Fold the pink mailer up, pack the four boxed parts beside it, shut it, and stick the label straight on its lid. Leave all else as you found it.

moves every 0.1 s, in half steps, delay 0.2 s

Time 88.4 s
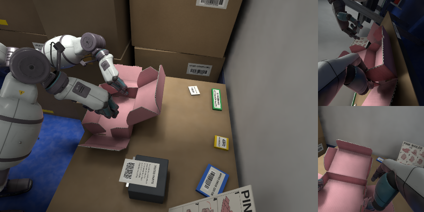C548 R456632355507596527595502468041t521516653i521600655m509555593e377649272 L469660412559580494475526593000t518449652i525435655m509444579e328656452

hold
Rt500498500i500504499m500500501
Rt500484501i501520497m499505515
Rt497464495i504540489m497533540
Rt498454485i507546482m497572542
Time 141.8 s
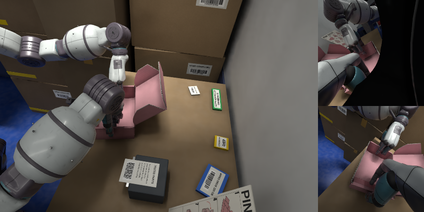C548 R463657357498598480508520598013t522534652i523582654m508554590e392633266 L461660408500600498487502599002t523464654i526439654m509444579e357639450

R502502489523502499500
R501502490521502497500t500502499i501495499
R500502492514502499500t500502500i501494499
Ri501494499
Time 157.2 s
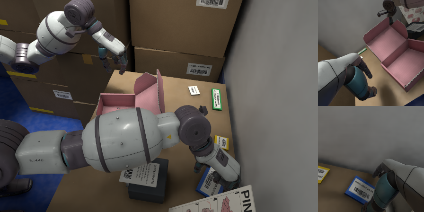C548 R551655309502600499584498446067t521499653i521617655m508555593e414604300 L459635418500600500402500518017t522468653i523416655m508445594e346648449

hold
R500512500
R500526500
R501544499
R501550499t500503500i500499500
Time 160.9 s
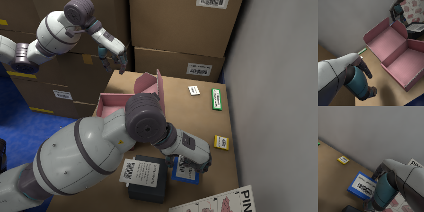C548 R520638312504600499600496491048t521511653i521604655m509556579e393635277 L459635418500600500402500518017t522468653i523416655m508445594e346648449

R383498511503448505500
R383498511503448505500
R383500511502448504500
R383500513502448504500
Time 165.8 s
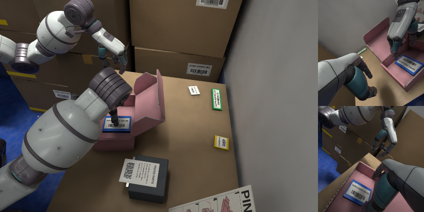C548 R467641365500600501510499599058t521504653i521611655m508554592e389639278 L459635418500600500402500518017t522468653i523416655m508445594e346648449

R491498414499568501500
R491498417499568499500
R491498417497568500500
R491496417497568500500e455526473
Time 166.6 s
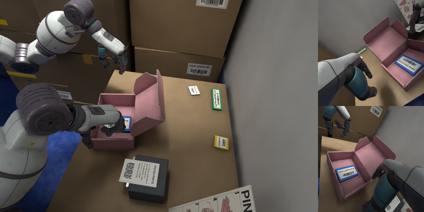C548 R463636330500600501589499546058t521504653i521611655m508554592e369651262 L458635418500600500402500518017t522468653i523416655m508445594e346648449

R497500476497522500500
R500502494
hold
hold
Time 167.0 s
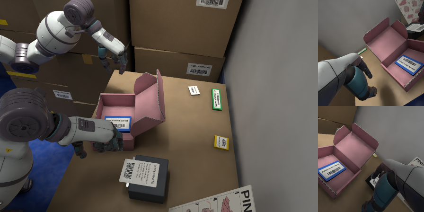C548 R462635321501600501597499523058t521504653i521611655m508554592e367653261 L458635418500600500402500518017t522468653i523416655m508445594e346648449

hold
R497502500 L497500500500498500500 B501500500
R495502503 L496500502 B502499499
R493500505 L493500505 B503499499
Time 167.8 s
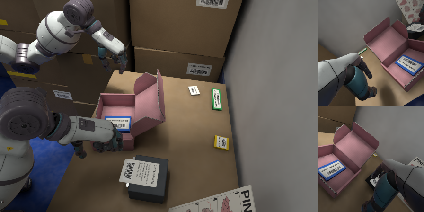C548 R462635321500600499597500524058t521504653i521611655m508554592e368653260 L458635418500600500402500518017t522468653i523416655m508445594e347649449

R481500510 L478500510500498500500 B510496497
R479502511500498500500 L475500510 B511496497
R475500513 L471500512 B512496497
R474500514 L470500513 B513495497
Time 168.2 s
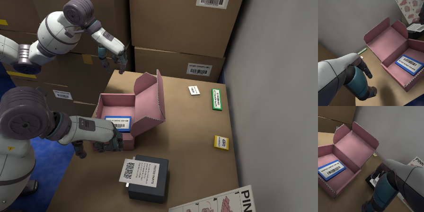C548 R462635321500600500597500524058t521504653i521611655m508554592e370654259 L458635418500600500402500518017t522468653i523416655m508445594e348651450

R473500516 L467500516500498500500 B514495496
R471500514501498501500 L465500515 B514495496
R470500516 L465500515 B515495496
R467500516500498500500 L464500516500498503500 B515494496
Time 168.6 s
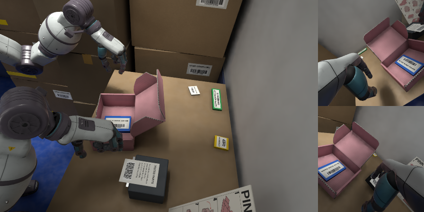C548 R462635321500600500597500523058t521504653i521611655m508554592e373656258 L458635418501600500402501518017t522468653i523416655m508445594e349652451

R467502516 L463500518 B516494496
R468502514499498501500 L461500516e471510506 B516494496
R470500516 L460502515500498500500e468510506 B516494496
R468498517500498500500 L463500515 B516494496
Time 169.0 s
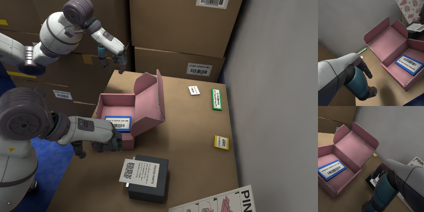C548 R462636321500600500597500523058t521504653i521611655m508554592e376658256 L458635418500600500402500518017t522468653i523416655m508445594e351654451

R467500519500498500500 L463500515 B516494496
R468500517 L464498516 B516494496
R470500516 L464502516500498503500 B515495496
R471500514500498500500 L465500515 B514495496
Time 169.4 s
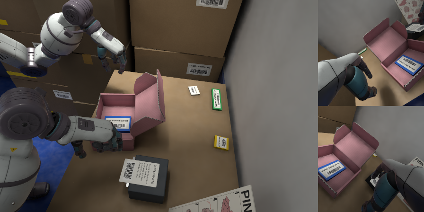C548 R462636321501600500597500523058t521504653i521611655m508554592e380659255 L458635418501600500402501518017t522468653i523416655m508445594e352656451

R471500514 L467500516500498500500 B514495497
R472500513 L468498514 B513495497
R475500513500498503500 L471500512 B512496497
R479500511 L475500510 B511496497
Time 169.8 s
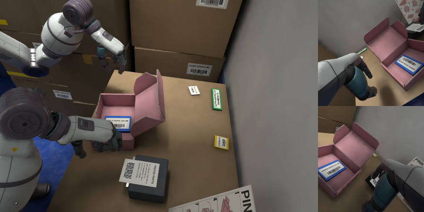C548 R462635321501600500597499523058t521504653i521611655m508554592e383661254 L458635418501600500402501518017t522468653i523416655m508445594e353656452

R479500511500498500500 L477502511500498503500 B510496497
R481500510 L478502510 B509497498
R483500507 L481498507500498500500 B508497498
R489500506 L486498506 B506498499
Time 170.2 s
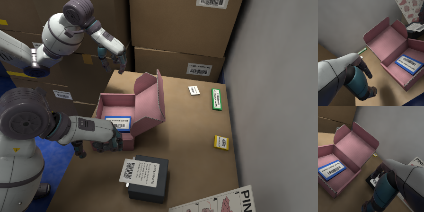C548 R462636321500600500597500524058t521504653i521611655m508554592e385662253 L458635418500600500402500518017t522468653i523416655m508445594e354657452

R490500505 L489500506 B505498499
R492498503 L490500505 B504499499
R495498503
hold
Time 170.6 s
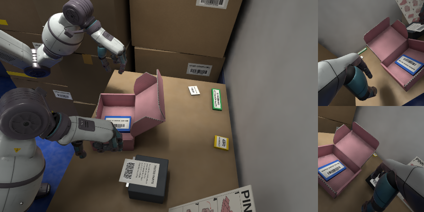C548 R462635321500600500597500523058t521504653i521611655m508554592e387662253 L458635418500600500402500518017t522468653i523416655m508445594e354657452

hold
hold
hold
hold
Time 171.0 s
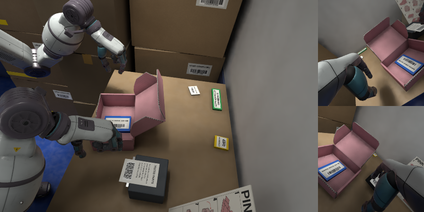C548 R462635321500600500597500523058t521504653i521611655m508554592e387662253 L458635418500600500402500518017t522468653i523416655m508445594e354657452

Lt500502500i499497501
Lt499512502i498485502
Lt499528502i498472501
Lt500536500i499468499
Lt501531496i500472496
Lt501518496i501483496
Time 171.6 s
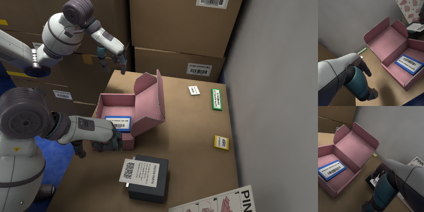C548 R462635321500600500597500523058t521504653i521611655m508554592e387662253 L458635418500600500402500518049t521489656i521393657m508445594e354657452

hold
hold
hold
hold
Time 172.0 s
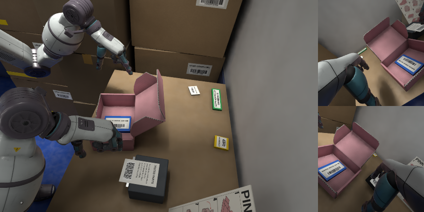C548 R462635321500600500597500523058t521504653i521611655m508554592e387662253 L458635418500600500402500518085t522513652i522371653m508445594e354657452

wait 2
R523506504499496499500t500503500i500497500 L524506494503498500500t500492501i500510502
R551510509499490499500t500505500i500495500 L552512487503494500500t500489501i500514502
R584514511497482497500t500505500 L589516488506490500500t500487501i500514501
R608514511496478496500 L613514497507488498500t500489500i500511500
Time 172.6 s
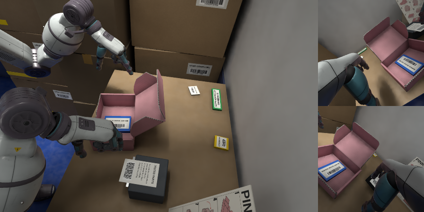C548 R465636322501600499597499525056t521506653i521609655m508554592e389661253 L461635418500600501401500517077t522509653i522377654m508445594e358657451

R619508508496476496500t500508500i501492500m500500498 L624508506508488500500t499489500i499510500
R621502506497474495500t500501500i501499500m500500501 L625502513508488497500t500490500i500510497
R621500503498474493500i500502500m500500501 L626500516508486497500i500506499
R619500502498476493500 L623500516508486497500t500496499i500504495
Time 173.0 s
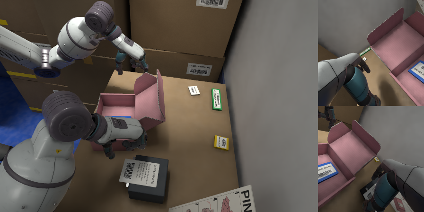C548 R487638324503600495591499541045t521513653i522602655m509554592e402654253 L484638418499600506400498508054t521494653i521393654m508445594e377651447

R619500502498476493500 L626500516508488497500t500496496
R622500505498476493500 L624500517510488495500t500496496i500501499
R621500512497474495500 L626500516510486495500t500494501i500506500m500500498
R617500519497474495500 L624502517510486495500t500502502i500500499m500500499
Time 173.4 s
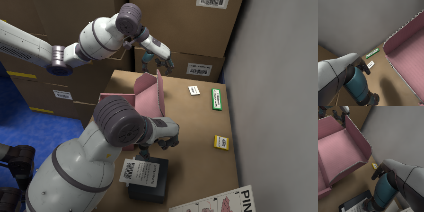C548 R513638325507600494582498557049t522510653i521606655m508554593e416644255 L511638422498599511400498499043t522486651i522399649m508445594e396643442

R614498532497474492500 L624504517508488497500t500500498i500499500
R609498546497476492500 L620514516508488497500t500496501i500503500m500500499
R602500560497476492500 L603544514508490494500t500488500i501512498m501500496
R600500568498476493500 L579574511507492495500t500501497i500498499m500500501
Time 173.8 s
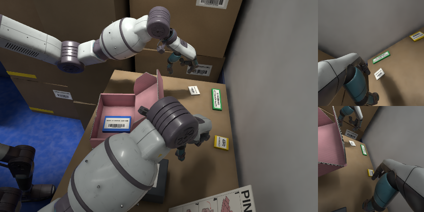C548 R538638330511599492570498571049t522510653i521606655m508554593e431632264 L537638425497598517401499489041t522485650i522400650m508445592e414631434

R597504571497474495500 L543582506504496496500
R593512570495476493500 L516568503
R575544557497480492500 L500542500
R556570542498486493500 L497514500t498501500
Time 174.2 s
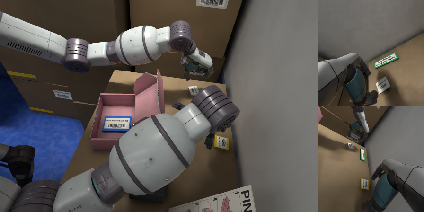C548 R559639344515599491556499583049t522510653i521606655m508554593e445616280 L551652427497598521401500484040t522483648i522400649m508445593e417629428

R531578522500492494500 Lt499500500
R513564509 Lt501500500
R501540501 Lt501500500
hold
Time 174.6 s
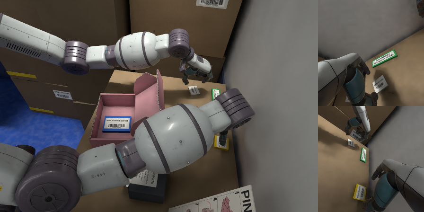C548 R570652351518598491549499587049t522510653i521606655m508554593e447611290 L551655427498598521401502484042t521484648i522399649m508445593e416630428

hold
hold
hold
hold
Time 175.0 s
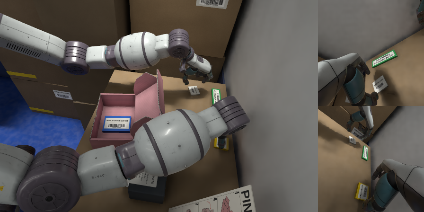C548 R570655351519598491549498587049t522510653i521606655m508554593e446613290 L551655427498598521401502484042t522484648i522399649m508445593e416630428

hold
R499502499
hold
hold
hold
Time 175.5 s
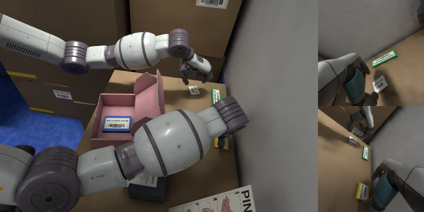C548 R569656351520598491549498587049t522510653i521606655m508554593e446613289 L551655427498598521401502484042t522484648i522399649m508445593e416630429

L500514500
L501530499
L501552499
L500560500t500499497i500502497
L499554499t500498499i500502500
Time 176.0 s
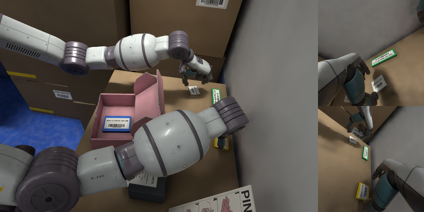C548 R569656351520598491549498587049t522510653i521606655m508554593e446613289 L551659427498598521401502484042t522484648i522399649m508445593e415632428

L500536500t500495499i500505500m500500497
R500498500 L500524500t501498495i501502495m500501500
L499532501t503495489i502505489m500500501
L501532501t503495490i501503492
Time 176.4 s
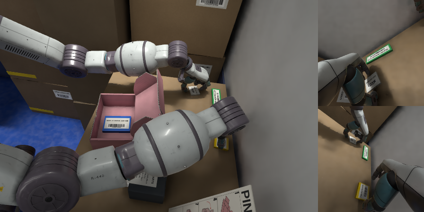C548 R569655351520598491549498587049t522510653i521606655m508554593e446613289 L551667427498598521401502484038t521482646i522402648m508445591e414633426

L504524501t503495493i501504494
Lt501494497i501505498
Lt501496498
Li501504500
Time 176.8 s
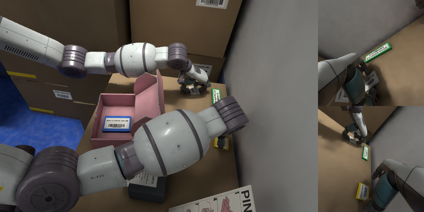C548 R569656352519598491549498587049t522510653i521606655m508554593e446613290 L552670428499598521401502484029t523476634i524408636m508445593e414634426

Li501505500
Lt500498500i501505500
Lt500499500i500501500
L496510499500500503500t500498499i500502499m500500499
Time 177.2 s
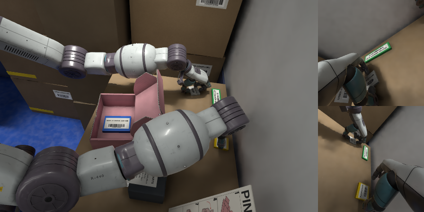C548 R569655351520598491549498587049t522510653i521606655m508554593e446613289 L552670427499598521401503484025t524473633i525410635m508445593e414634426

Lt501496499i501504499m500501496
Lt501496499i501506499
Lm501500496
Lm501500496
Lt500496499i501506499m500500496
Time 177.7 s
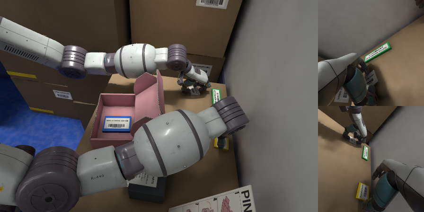C548 R569655351520598491549498587049t522510653i521606655m508554593e446613289 L551670427499598521401503484023t524471633i525410634m508446589e414635426

Lm500500496
Lm500500496
Lm500500496
Lm500500496
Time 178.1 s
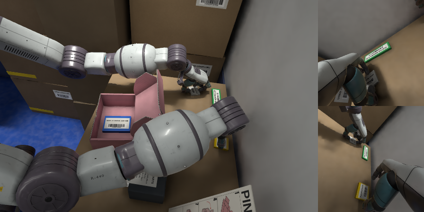C548 R569655351520598491549498587049t522510653i521606655m508554593e446613289 L551670427499598521401502484022t524471633i525410634m509446584e414634426

L497504500
L497484500m500499498
L499454501
L501414501
